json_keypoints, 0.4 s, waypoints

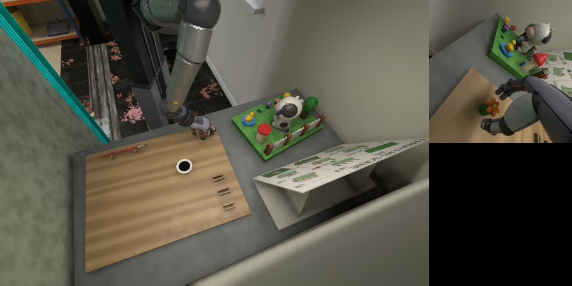R 260 -361 46, 0 0 -100, 96 29 0, 46, tips 12 10 105, 20 69 105, 6 68 105, -8 34 55. Base. Camera 387 -808 702, -9 53 -84, 98 19 1
{"arm": {"points": [259.9, -361.2, 166.4, 228.9, -370.8, 46.2, 292.0, -351.6, 46.5], "thumb": [12.2, 10.0, 104.5], "index": [20.3, 68.8, 105.4], "middle": [5.7, 68.5, 105.2], "ring": [-8.3, 33.9, 55.3]}, "base": [0.0, 0.0, 0.000]}

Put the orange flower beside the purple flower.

{"arm": {"points": [259.3, -361.0, 165.3, 232.8, -369.3, 45.2, 286.8, -352.9, 45.4], "thumb": [12.2, 15.0, 104.5], "index": [20.3, 63.8, 105.4], "middle": [5.7, 63.5, 105.2], "ring": [-8.3, 34.0, 54.8]}, "base": [0.1, 0.1, 0.000]}
